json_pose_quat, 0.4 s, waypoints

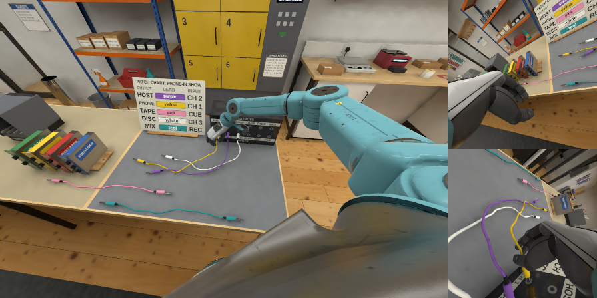R 579 -250 927, 28 -19 -94, 15 98 -15, 9, tips 15 36 123, 24 60 125, 6 60 124. L 428 398 1123, 0 0 -100, -100 0 0, 24, tips 15 -28 124, 24 -67 126, 7 -66 125. Base. Head -28 48. Camera 111 -37 1450, 59 -31 -75, -47 -88 0
{"right": {"position": [0.579, -0.250, 0.927], "rotation": [0.148, 0.063, 0.983, -0.088], "gripper": 0.009, "thumb": [0.015, 0.036, 0.123], "index": [0.024, 0.060, 0.125], "middle": [0.006, 0.060, 0.124]}, "left": {"position": [0.428, 0.398, 1.123], "rotation": [0.001, 0.707, -0.707, -0.001], "gripper": 0.024, "thumb": [0.015, -0.028, 0.124], "index": [0.024, -0.067, 0.126], "middle": [0.007, -0.066, 0.125]}, "base": [0.000, 0.000, 0.000], "head": [-0.488, 0.844]}

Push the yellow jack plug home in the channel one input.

{"right": {"rotation": [0.147, 0.064, 0.983, -0.088], "gripper": 0.001, "thumb": [0.015, 0.039, 0.124], "index": [0.024, 0.053, 0.125], "middle": [0.006, 0.054, 0.125]}, "left": {"position": [0.427, 0.398, 1.123], "rotation": [0.002, 0.707, -0.707, -0.002], "index": [0.024, -0.066, 0.125]}}
